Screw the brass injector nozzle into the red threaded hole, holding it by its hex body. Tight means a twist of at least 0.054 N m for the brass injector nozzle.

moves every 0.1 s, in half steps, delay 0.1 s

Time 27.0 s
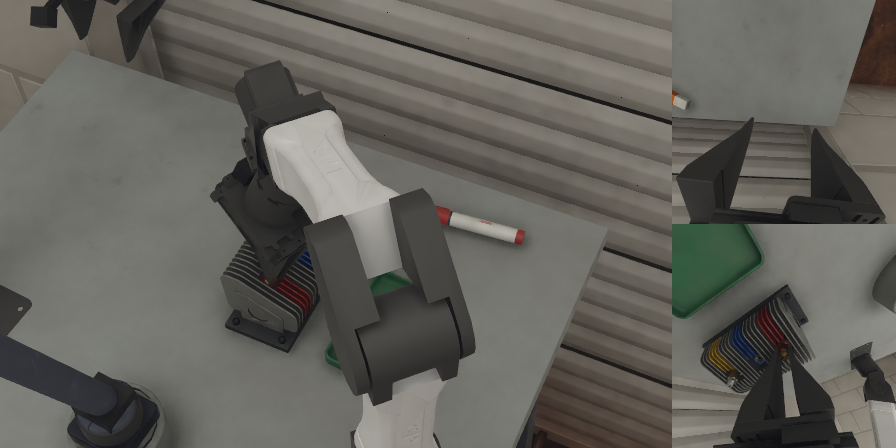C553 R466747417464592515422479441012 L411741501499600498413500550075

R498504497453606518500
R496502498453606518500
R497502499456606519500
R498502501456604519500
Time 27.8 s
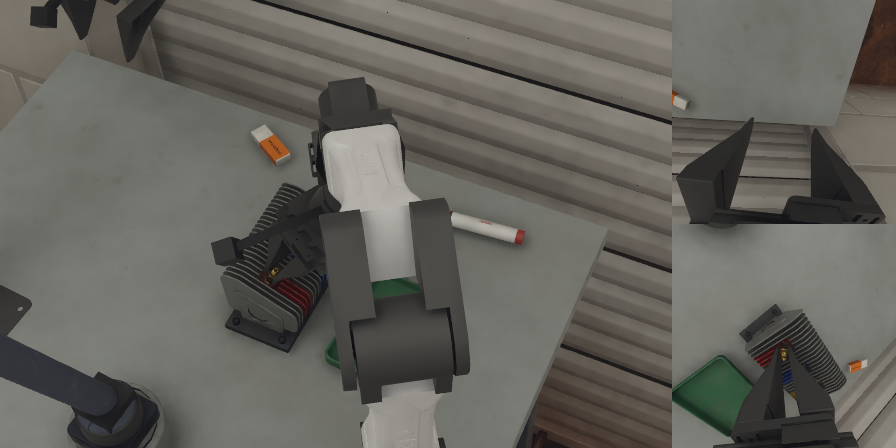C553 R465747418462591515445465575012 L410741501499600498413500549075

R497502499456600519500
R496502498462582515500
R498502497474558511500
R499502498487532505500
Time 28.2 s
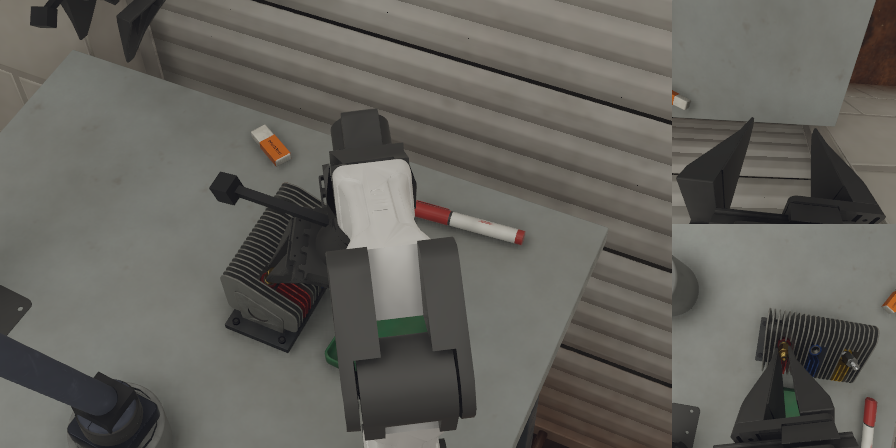C553 R465747418461591515518492598012 L410741501499600498413500549075

hold
R498500497498502501500
hold
R498500497500500500514
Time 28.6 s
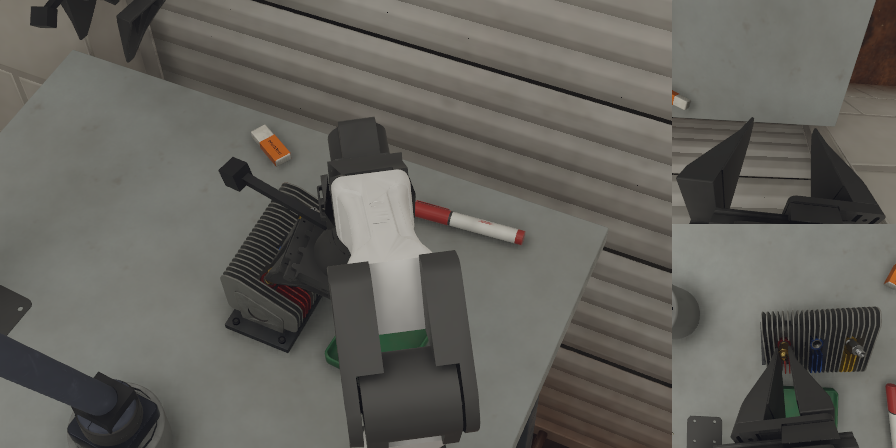C553 R465747418461591515532498595012 L410741501499600498413500549075

hold
hold
hold
R499500498502494499500
R502498499515460494500
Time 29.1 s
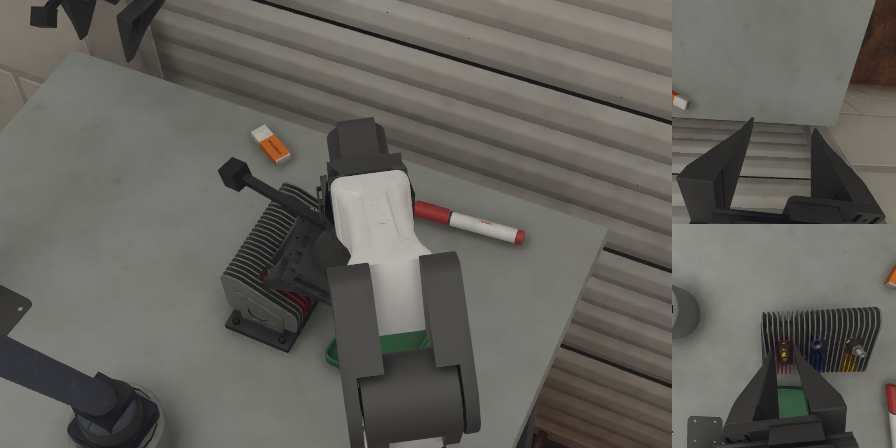C553 R465747418461591515532498595026 L410741501499600498413500549075

R502496499531422486500
R503496501541402483500
R503498498543396482500
R504500500543396482500
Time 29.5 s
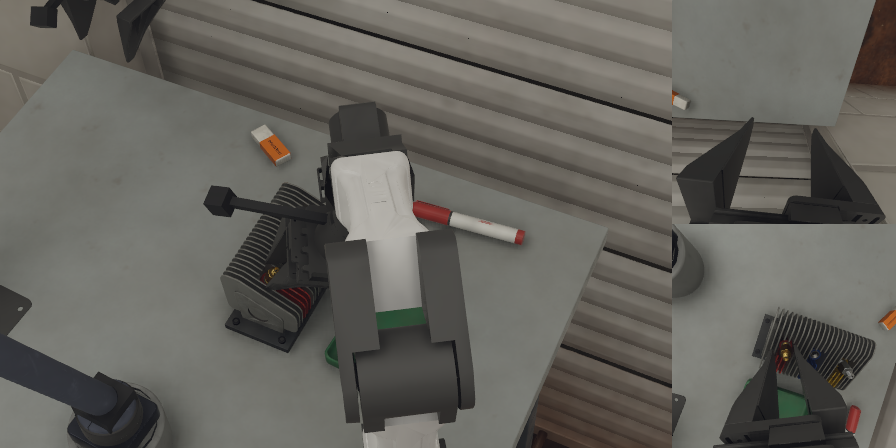C553 R465747417461591514488480597026 L411741501499600498413500550075

R503500501543396482500
R500500500543396482500
R502500499543396482500
R502500499543396482500
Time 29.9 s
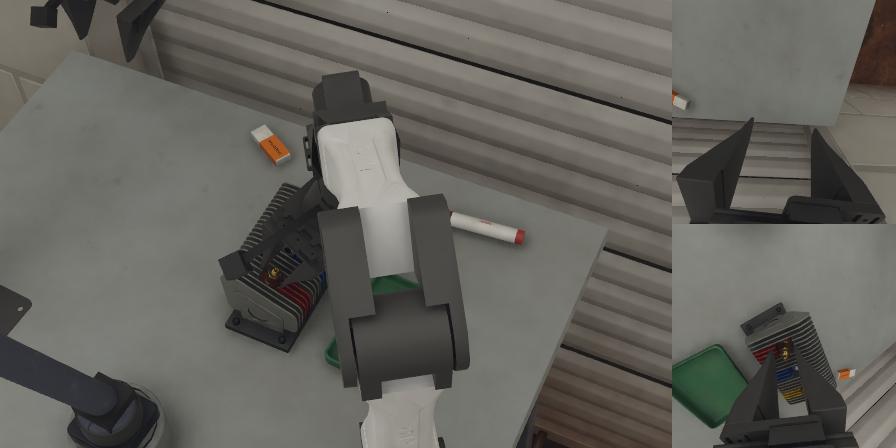C553 R466747417463592514426461555026 L410741501499600498413500549075

R503500501543396482500
R502498503543396482500
R502498503544396481500
R503500501543396482500
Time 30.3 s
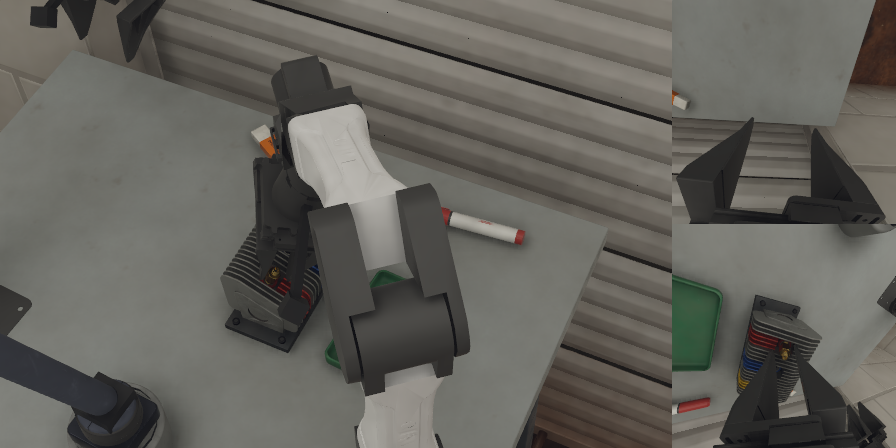C553 R466747417464592515407465490026 L410741501499600498413500549075

R503502501543396482500
R503502501543396482500
R502500499543398482500
R503500501543398482500
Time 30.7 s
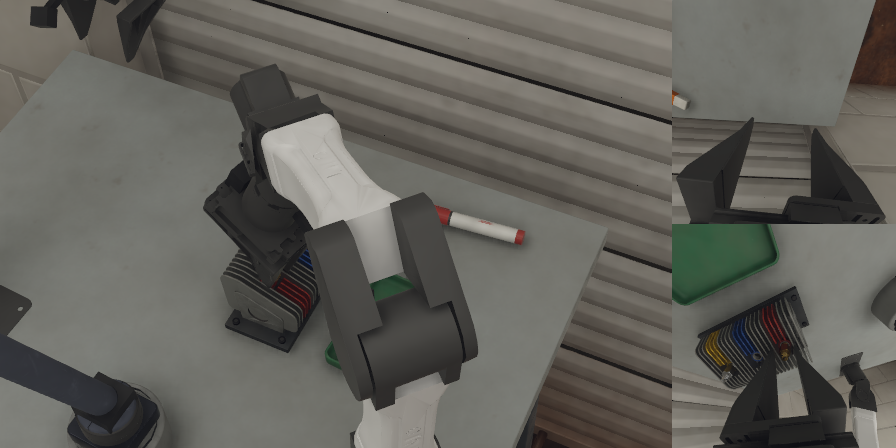C553 R466747417464592516444492417026 L411741501499600498413500550075

R501502502543396482500
R499502503544396481500
R499502503544398484500
R499500503535416489500
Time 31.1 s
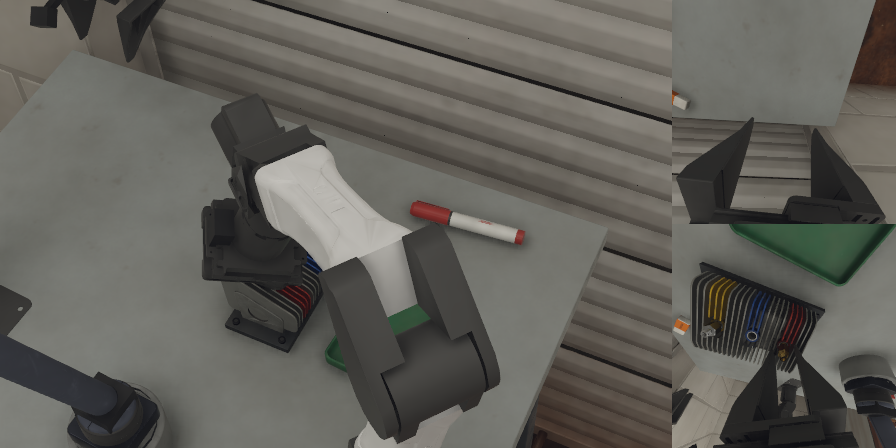C553 R467747417464592516504519402026 L410741501499600498413500549075

R498502501527434491500
R498500501518456494500
R500500500510476497484
R500500500506490499500
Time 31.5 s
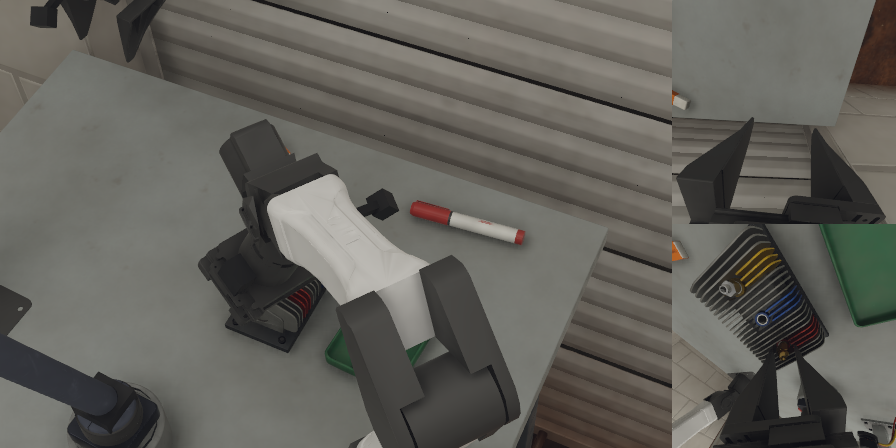C553 R467748418463591517557537427026 L411741501499600498413500550075

hold
hold
R502500499497506502500
R502500499482540506500
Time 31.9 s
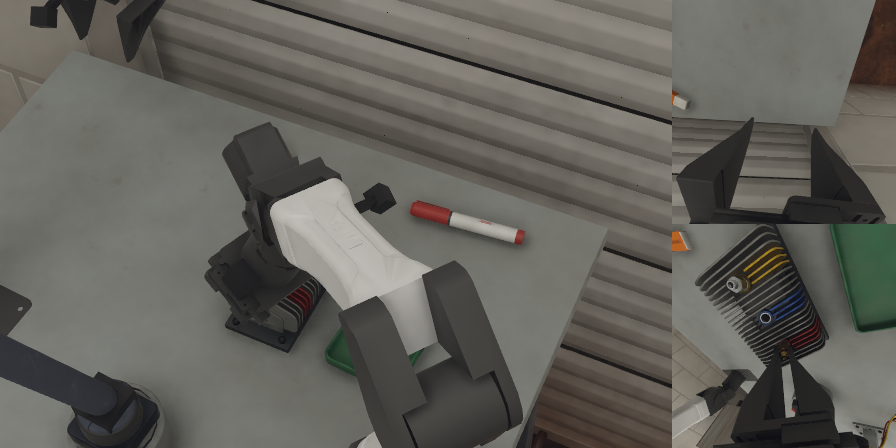C553 R466748418462591518561538430012 L410741501499600498413500549075

R499498498467580510500
R502498499455602515500
R502500499455608517500
R498500497456606519500
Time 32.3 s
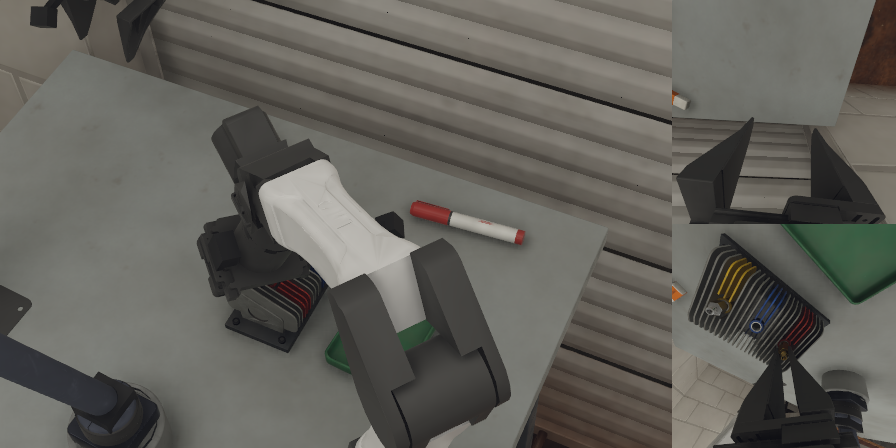C553 R466747418463591517530529409012 L411741501499600498413500550075

R498500497456606519500
R496500498453606518500
R496500498453606518500
R496500498453606518500
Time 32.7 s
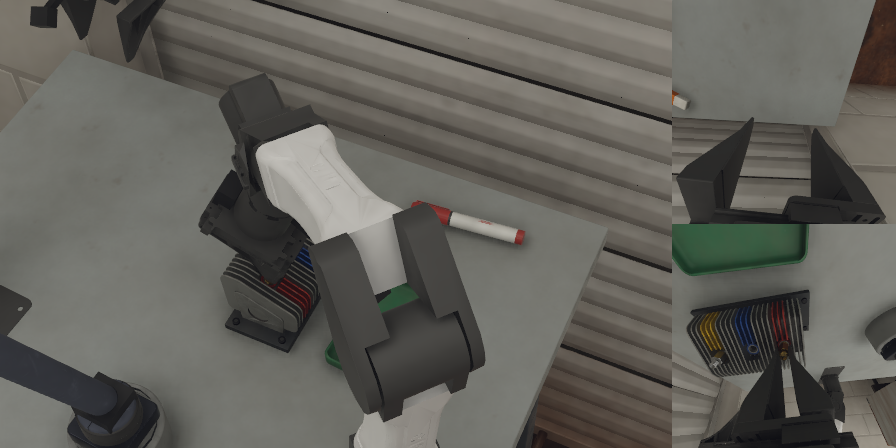C553 R466747417464592516449495414012 L410741501499600498413500549075

R496500498453606518500
R497504495453606518500
R497506495453606518500
R497504495453606518500
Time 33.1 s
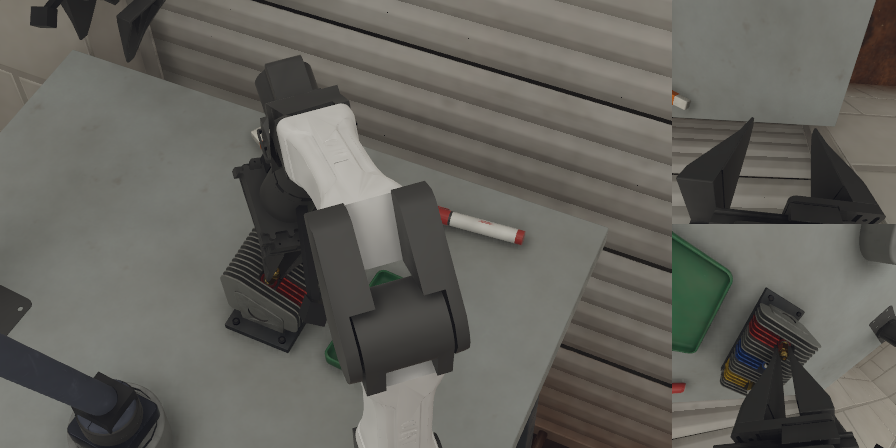C553 R466747417463592515408468476012 L410741501499600498413500550075

R496502498456604519500
R496502498454606520500
R496502498454606520500
R496502498454606520500
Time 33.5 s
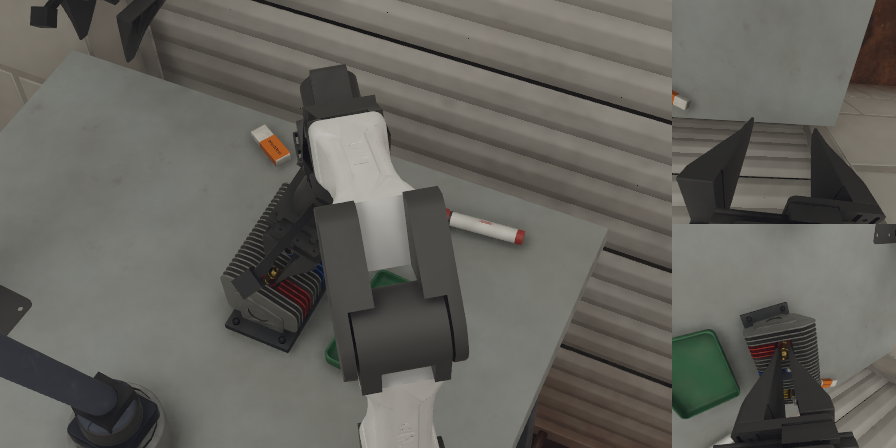C553 R466747418462591515424460552012 L410741501499600498413500549075

R496502498454606520500
R496502498454606520500
R496504498456600519500
R496504498464580514500
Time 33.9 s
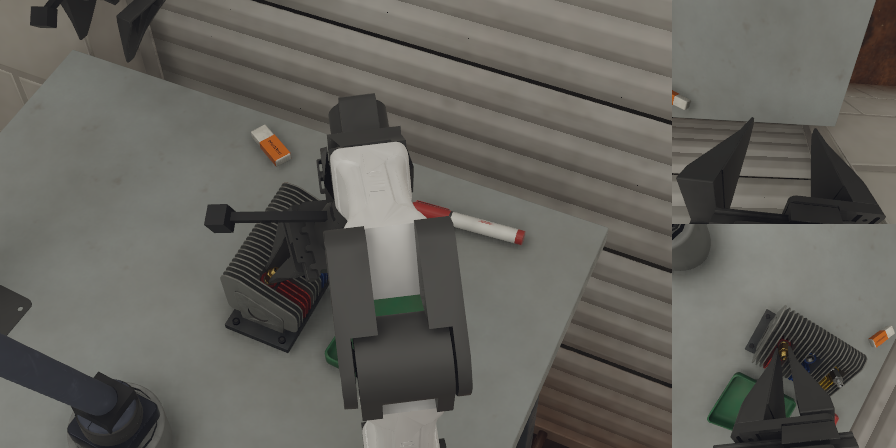C553 R465747418461591515488479597012 L410741501499600498413500549075

R496504498474558511500
R496504498485532506500
hold
R496502498498502501500
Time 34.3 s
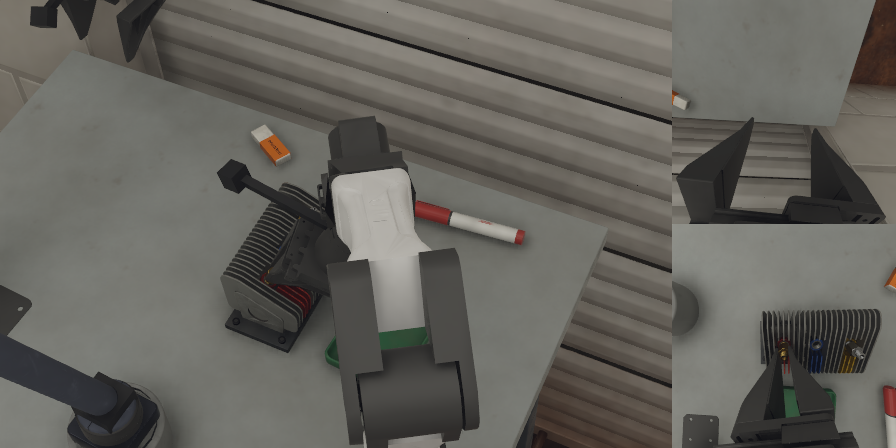C553 R465748418461591515529497596012 L410741501499600498413500550075

hold
R496502498498500501514
hold
hold
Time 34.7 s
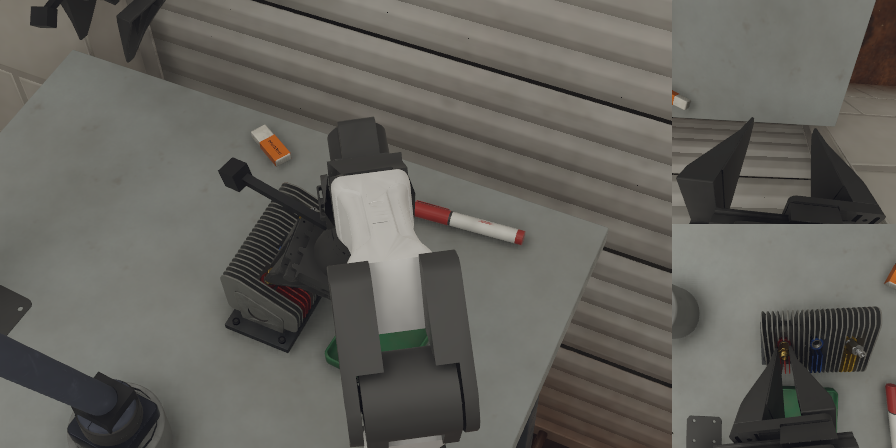C553 R465748418461591515532498595014 L410741501499600498413500549075

hold
R496502498503494501500
R499498498516460495500
R502496499531422489500
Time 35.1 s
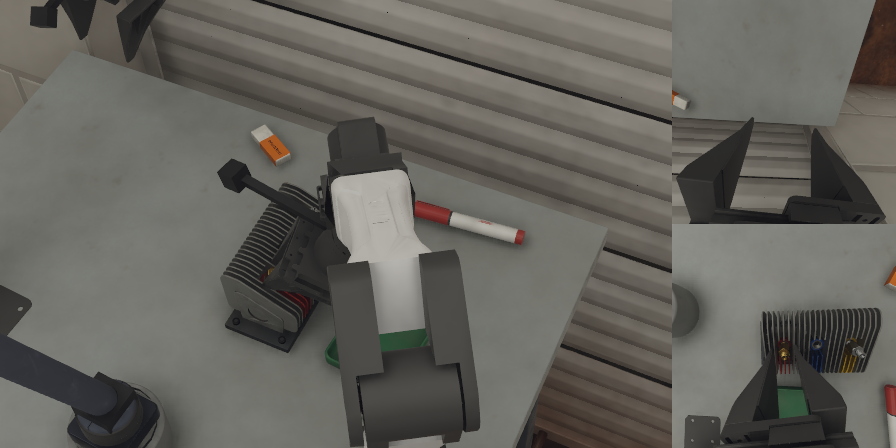C553 R465748418461591515528496596026 L410741501499600498413500549075

R503494501541402483500
R501496502543398482500
R501498502543396482500
R500500500543396482500
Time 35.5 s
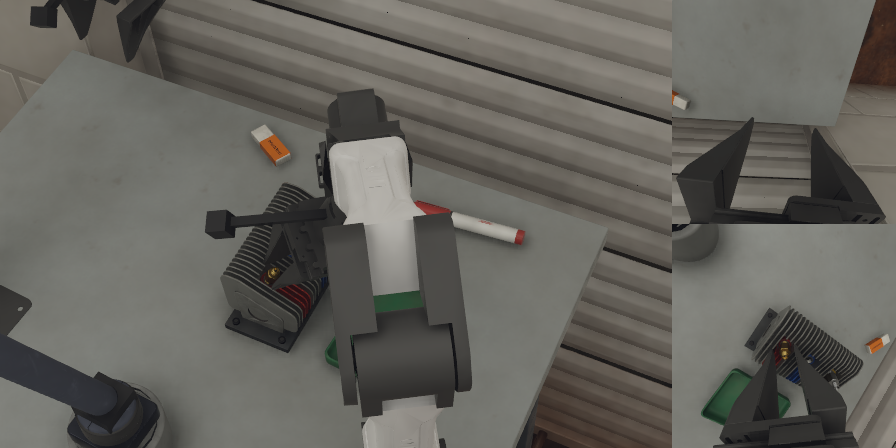C553 R465747417462591514462471588026 L410741501499600498413500549075

R501500497544396484500
R502500499544396484500
R503500501543398482500
R503500501544396481500
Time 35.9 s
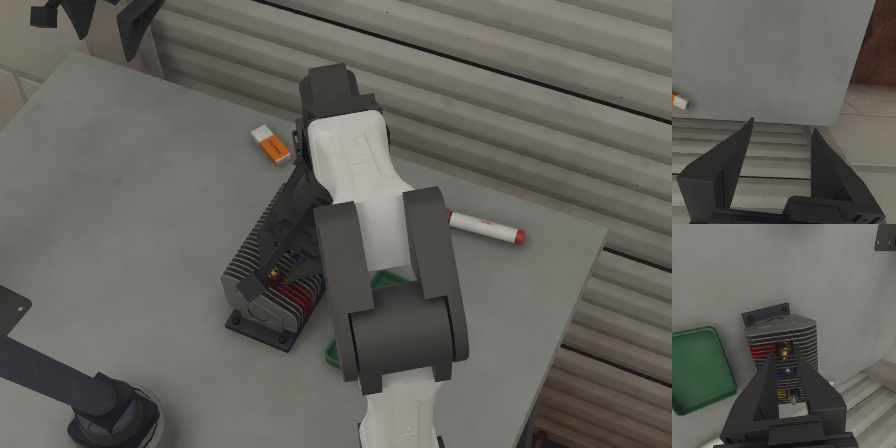C553 R465747417462592514417460538026 L410741501499600498413500549075

R504498502544396481500
R502496503544396481500
R501498502544398481500
R503500498543398482500
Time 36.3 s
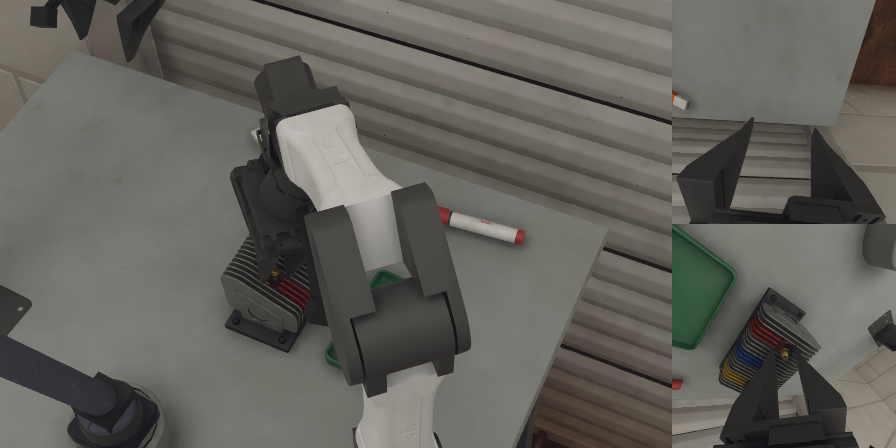C553 R466747417464592516415475453026 L410741501499600498413500549075

R503502498543398482500
R503502501543396482500
R501502502543396482500
R499502503543398482500
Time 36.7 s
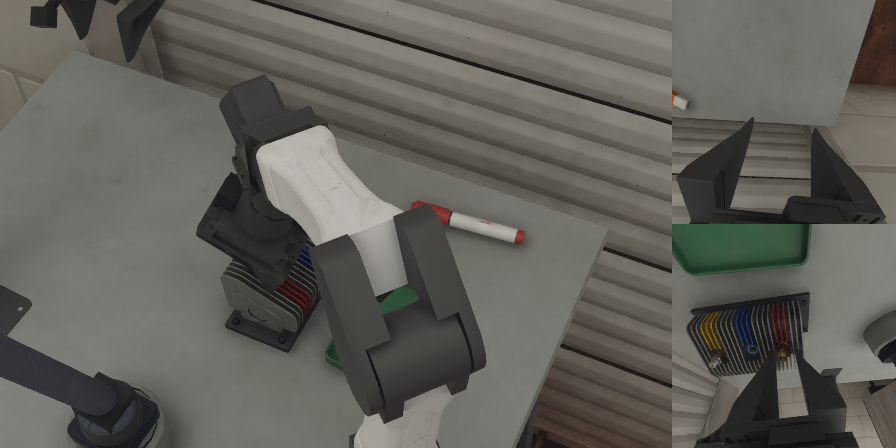C553 R466747417464592516468504405026 L410741501499600498413500549075

R499502503544398481500
R499502503543398482500
R499502503536414486500
R498502501527434491500
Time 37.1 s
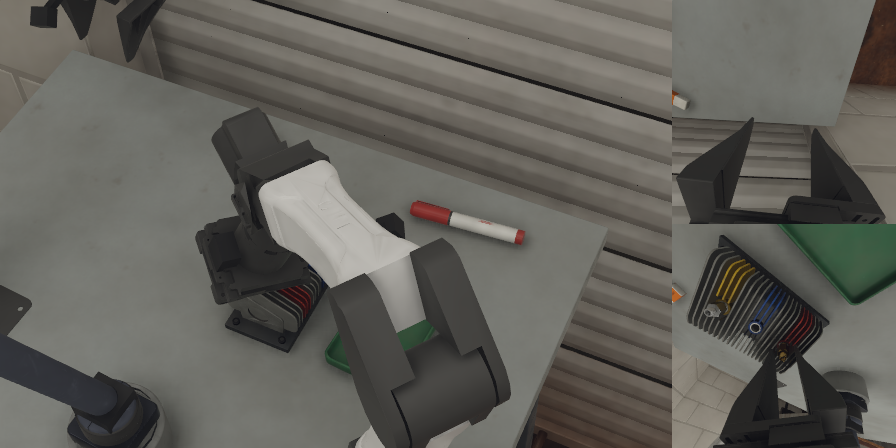C553 R466748417463592517530529409026 L410741501499600498413500549075

R497500499518456494500
R497500499511476498484
R500500500506490499500
hold
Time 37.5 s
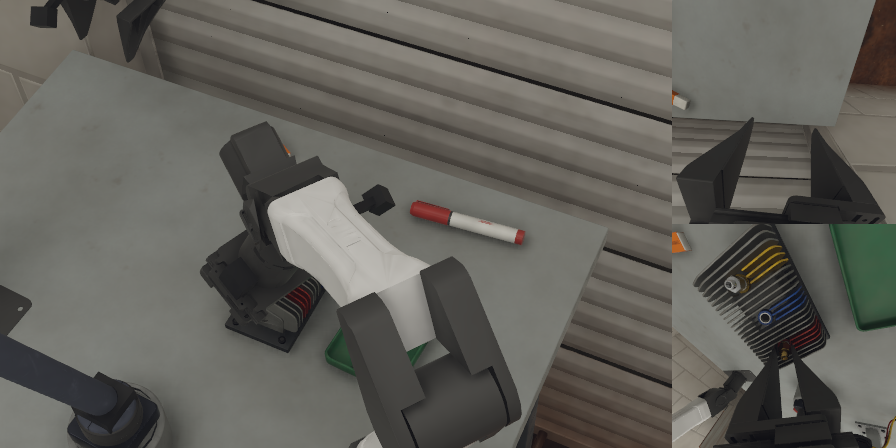C553 R466748418462591517559538429020 L410741501499600498413500549075

hold
R503500501497506502500
R502500499482540506500
R500498500467580510500
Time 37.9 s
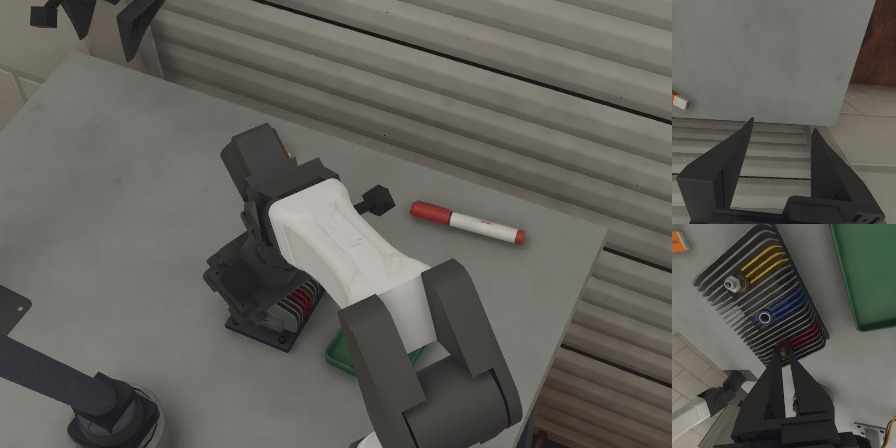C553 R466748418462591517560538429012 L410741501499600498413500549075

R503498501458602515500
R503498501455608517500
R499498498455606517500
R499498498455606517500
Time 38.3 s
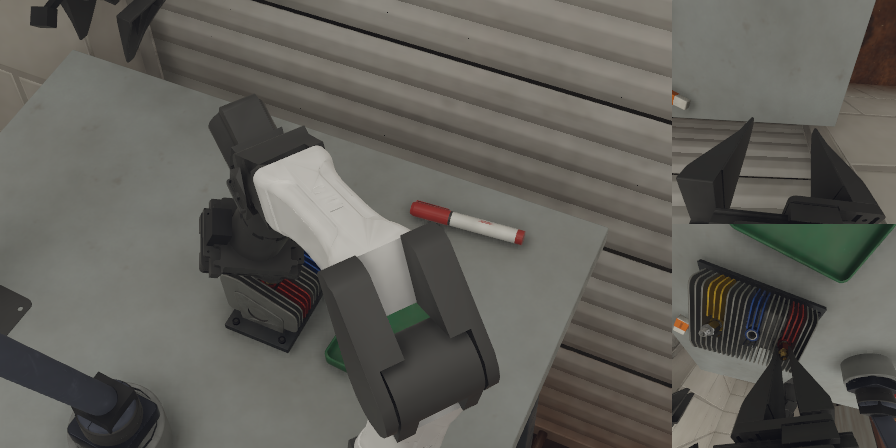C553 R466748418463592517493515401012 L410741501499600498413500549075

R499498498456606519500
R499498498456608519500
R498498497455606517500
R498498497453606518500
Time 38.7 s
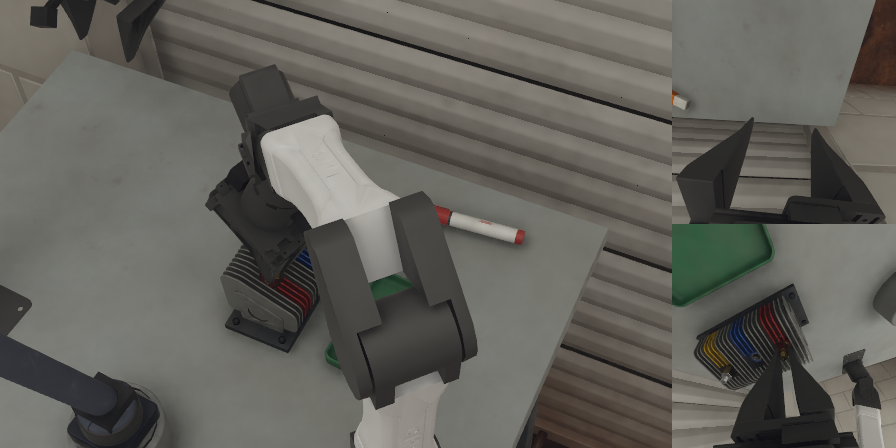C553 R466747418463592517428483433012 L410741501499600498413500549075

R497500495453606518500
R499502494451606519500
R499502494453606518500
R498500497454606520500
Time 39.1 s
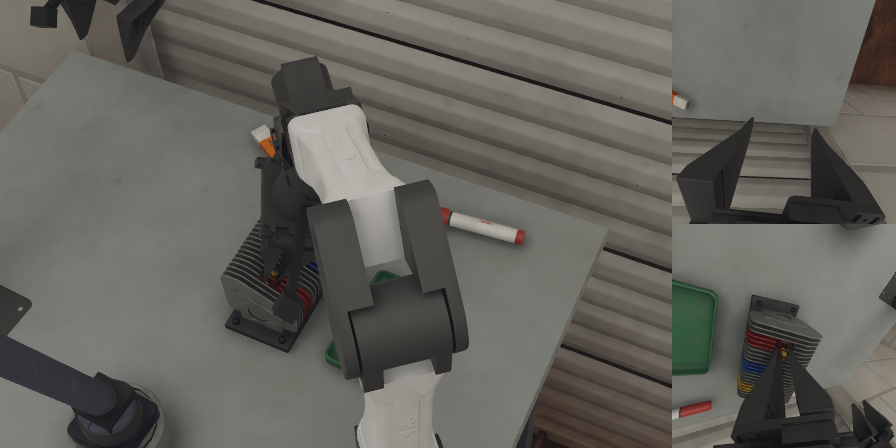C553 R466748418463592516407464495012 L410741501499600498413500549075

R498500497454606520500
R496500498454606520500
R496500498454606520500
R496500498454606520500
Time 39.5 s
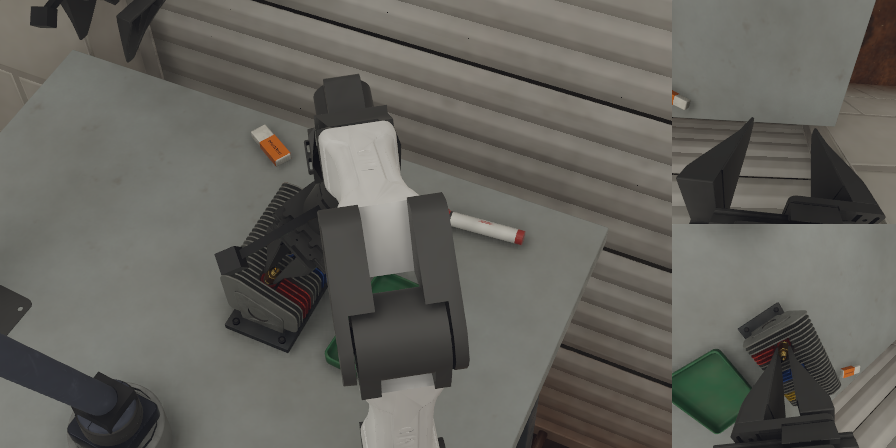C553 R466748418462591515437463568012 L410741501499600498413500549075

R496500498454604520500
R495500499457600521500
R495500499465582516500
R496500500475560512500
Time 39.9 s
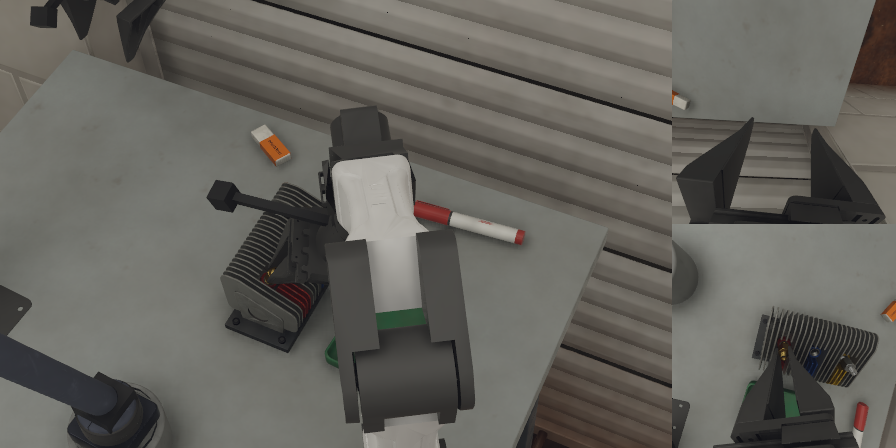C553 R465748418461591515512489599012 L410741501499600498413500549075

R496500500486532508500
hold
hold
R500500500500500500500
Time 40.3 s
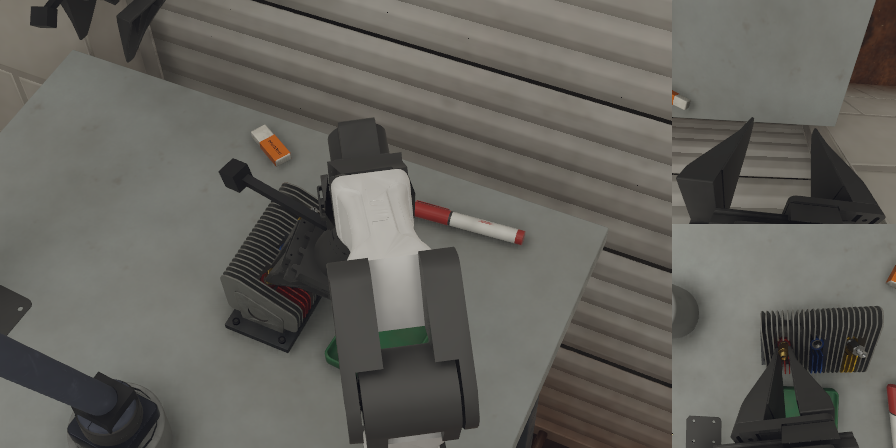C553 R465748418461591514532499595012 L410741501499600498413500549075

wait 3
R498500501500500500514
hold
R500500500
hold
R497500499502496499500
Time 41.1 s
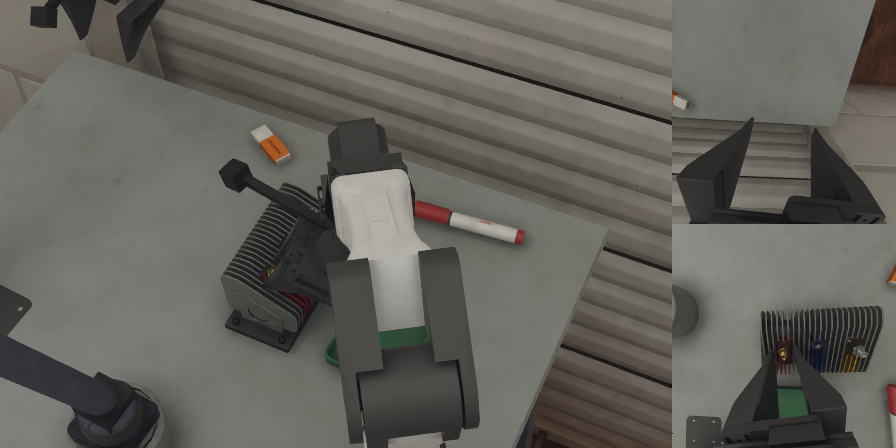C553 R465748418461591515532499595026 L410741501499600498413500549075

R497496499514468496500
R500492500529430490500
R498492501540404486500
R500496500544396484500
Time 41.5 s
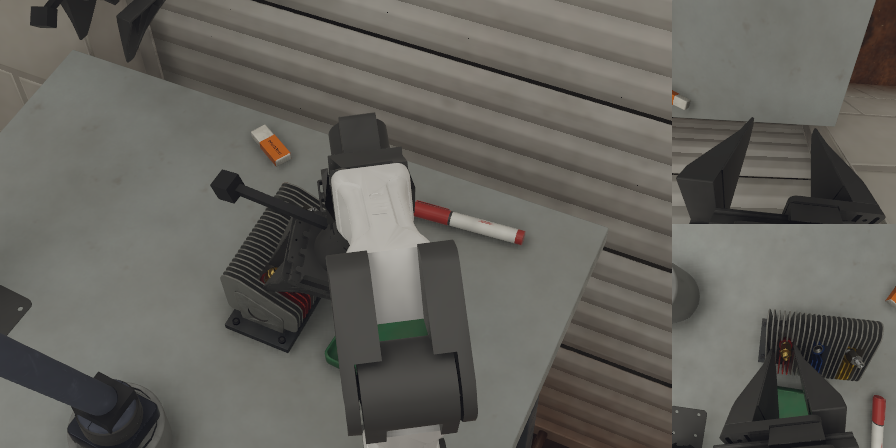C553 R465748417461591514510489599026 L410741501499600498413500549075

R502500499543396482500
R502500499543398482500
R502500499543398482500
R502500499543396482500
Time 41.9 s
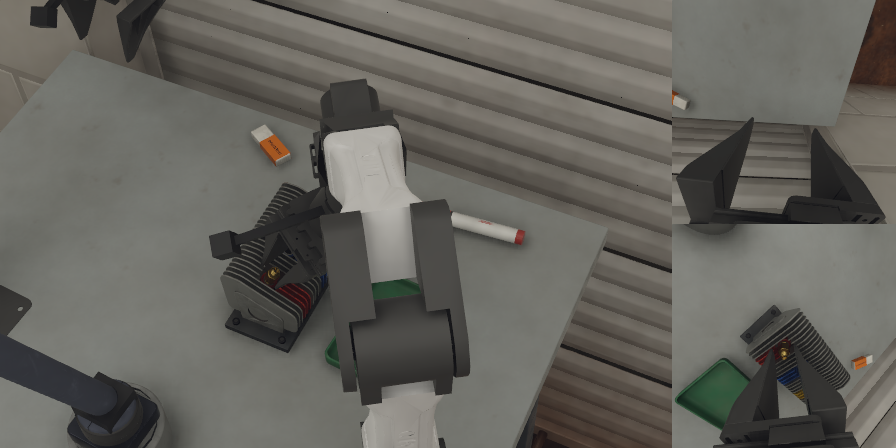C553 R465747417462591514449467579026 L410741501499600498413500549075

R504500500543396482500
R504500500543396482500
R503498501544396481500
R501496502545396483500
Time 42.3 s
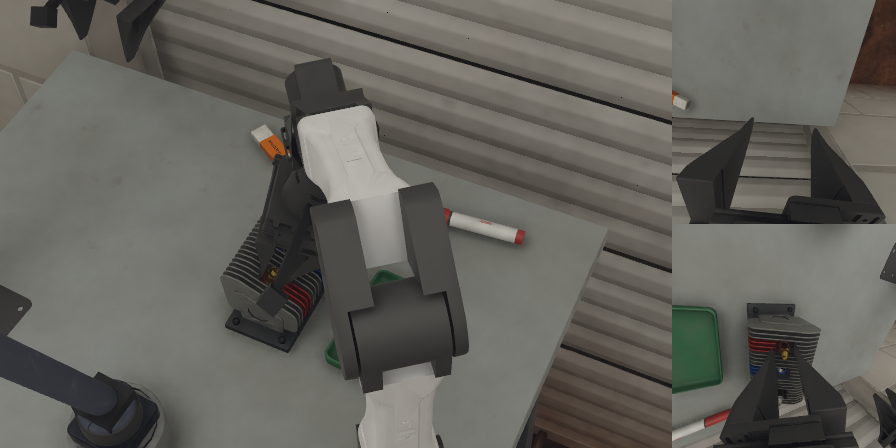C553 R466747417463592515408462505026 L410741501499600498413500550075

R503498501545396483500
R504500502544396481500
R503504501543398482500
R503504501543398482500
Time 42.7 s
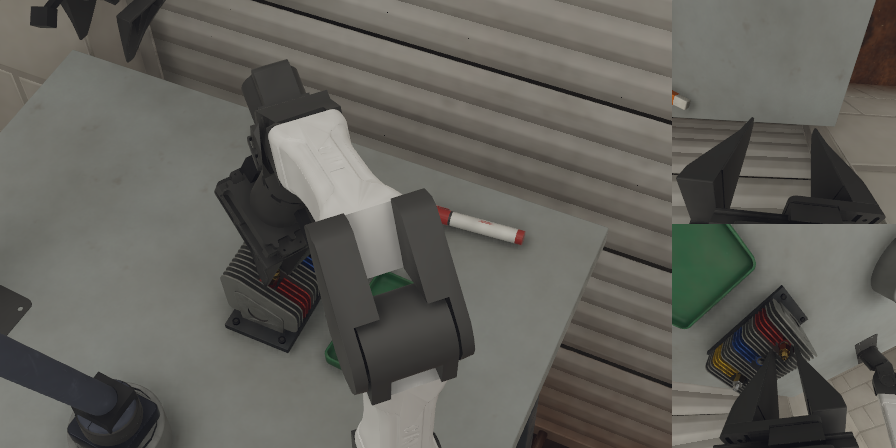C553 R466747417464592516422480440026 L410741501499600498413500549075

R503502501543398482500
R500500504544396481500
R500500504544396481500
R499502503543396482500
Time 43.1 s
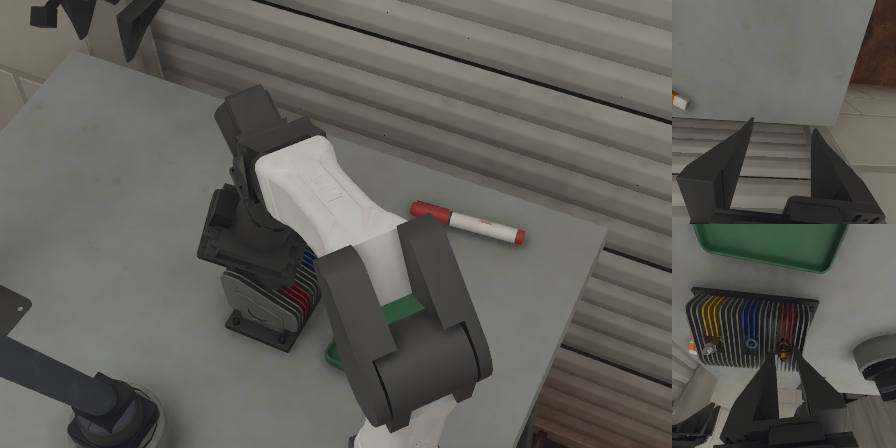C553 R467748417464592517490514402026 L410741501499600498413500549075

R499502503536410486500
R499500503529430490500
R497500502520454495500
R498500501512472497484
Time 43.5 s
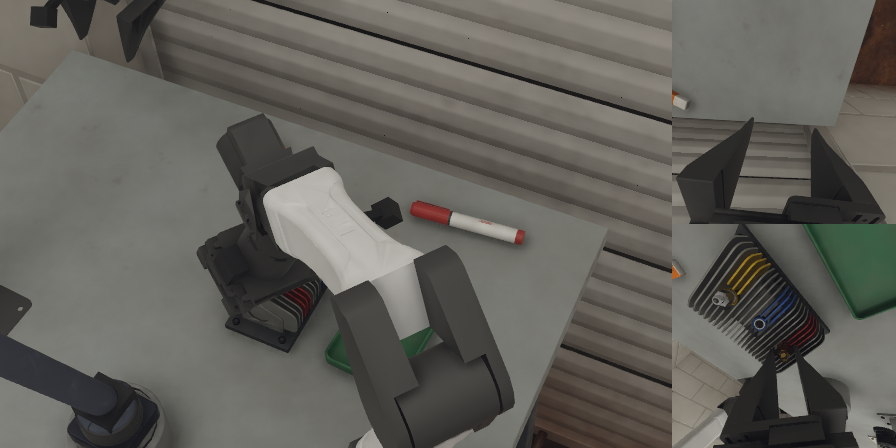C553 R467748418463591517550535421026 L410741501499600498413500549075

R500500500506486499500
hold
hold
R500500500501502502500
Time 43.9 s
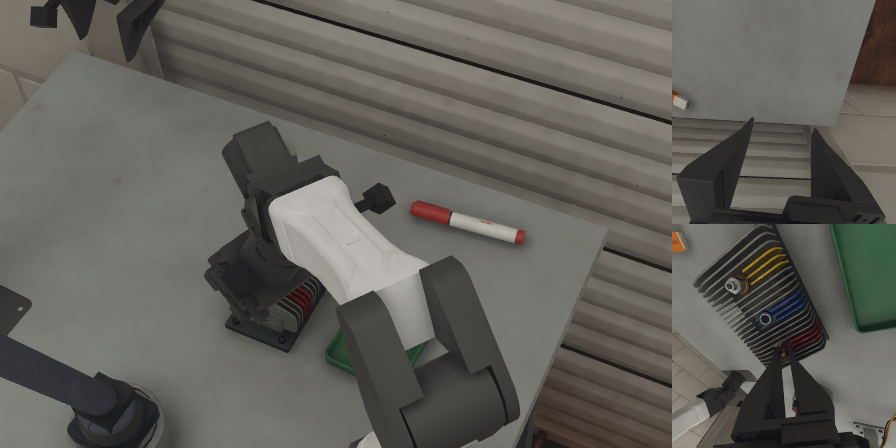C553 R466748418463591517560538430012 L410741501499600498413500549075

R500498500489532504500
R500498500471572510500
R501498497460598514500
R501498497456606516500
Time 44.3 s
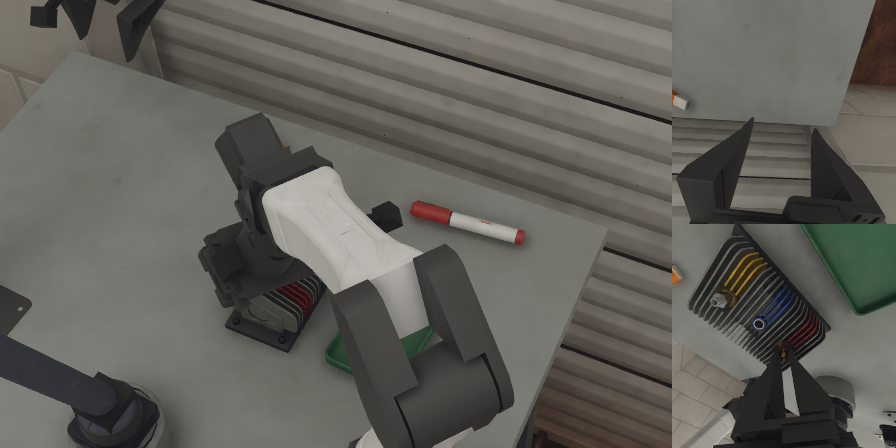C553 R466748418463591517534530411012 L411741501499600498413500550075

R498498497456604519497
R496498498457602518500
R496498498456604519500
R497498499456602519500
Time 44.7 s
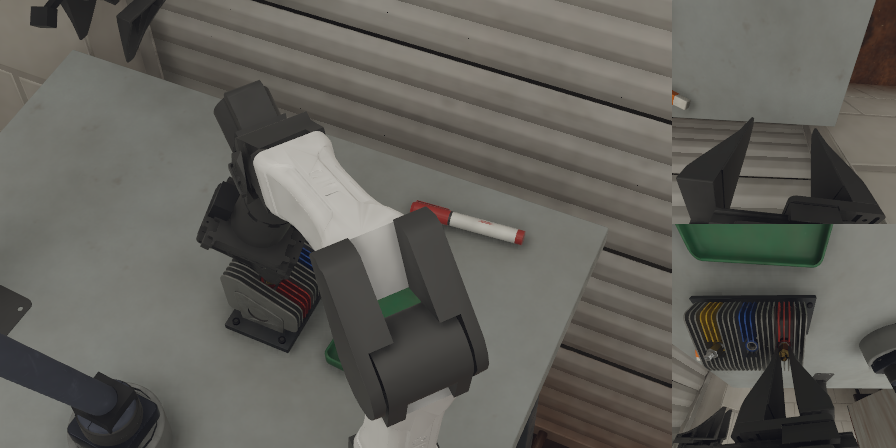C553 R466748417464592517462502408012 L410741501499600498413500549075

R496498500456604519500
R496498500456604519500
R496500498455604517500
R497502495455602517500
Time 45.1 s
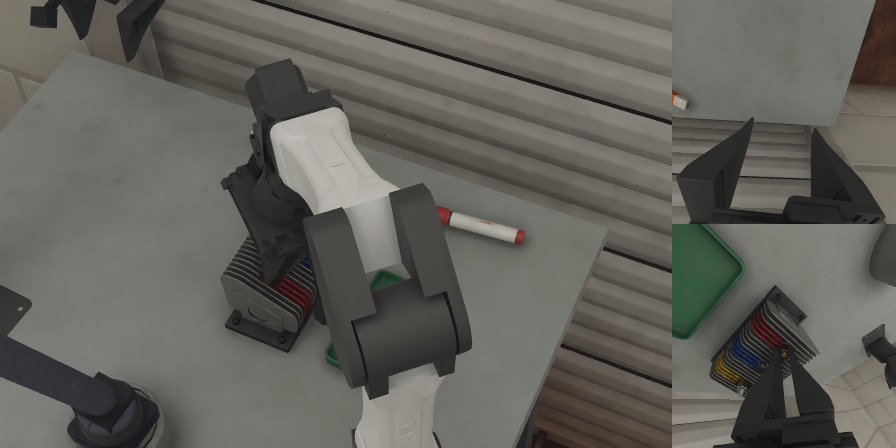C553 R466748417463592515413472459012 L410741501499600498413500549075

R496502498455602517500
R497500499456602519500
R497500499457604521500
R497500499457604518500
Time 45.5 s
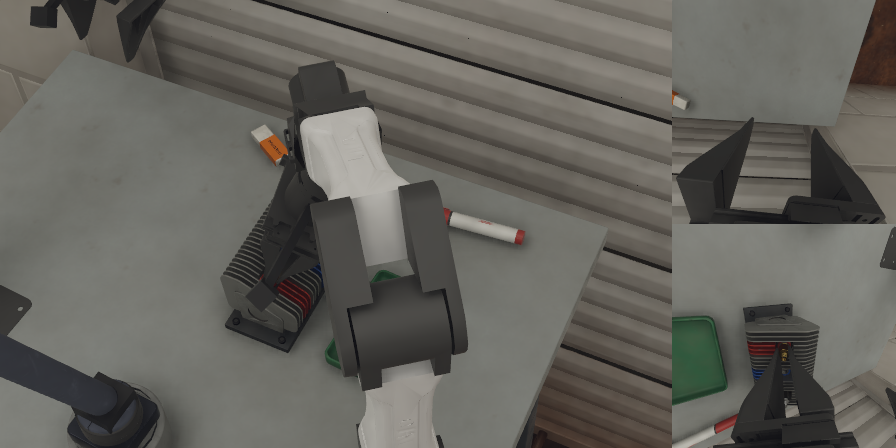C553 R465748417462592514415460535012 L410741501499600498413500549075

R497500499457602518500
R497500499456602519500
R497500499456602519500
R497500499456602519500
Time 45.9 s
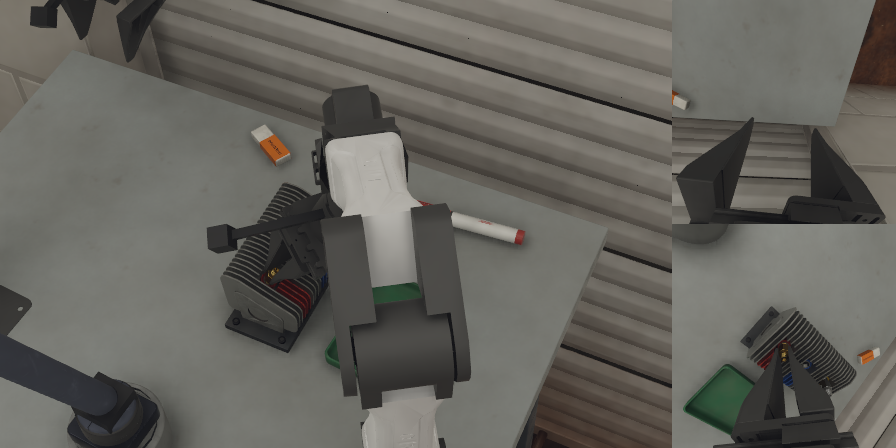C553 R465748418461591515467471590012 L410741501499600498413500549075

R497500499463584517500
R495500499472562512500
R496500498483536507500
R497500499491520505500
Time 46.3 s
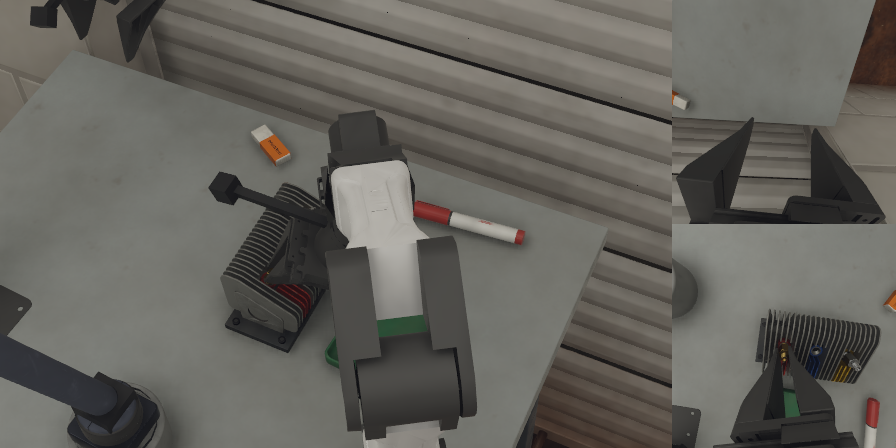C553 R465748418461591515514490599013 L410741501499600498413500549075

hold
hold
R499500498497504502521
hold
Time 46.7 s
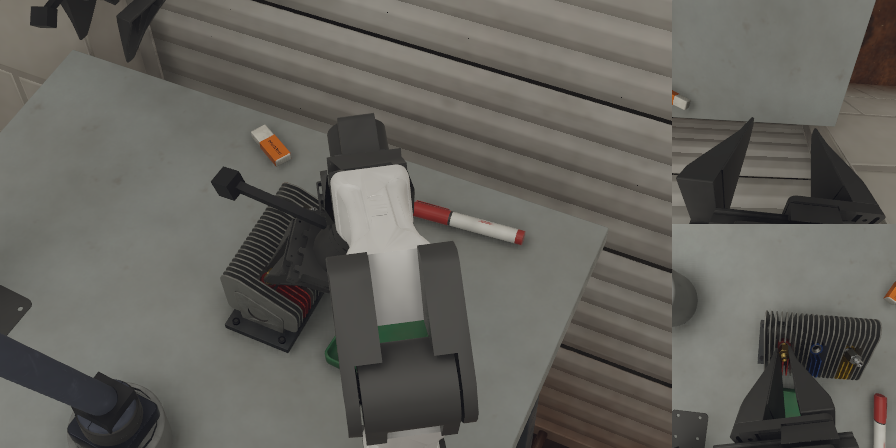C553 R465748418461591515521493598013 L410741501499600498413500549075

hold
hold
R504482495499502503512
R521444488501500502500
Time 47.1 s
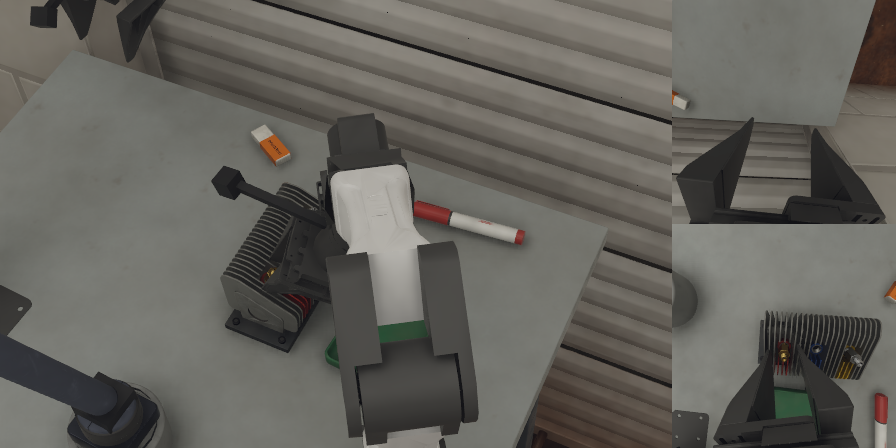C553 R465748418461591515522493597044 L410741501499600498413500549075

R535406484503498501512
R542390485504498502500
R537402483
R523436484
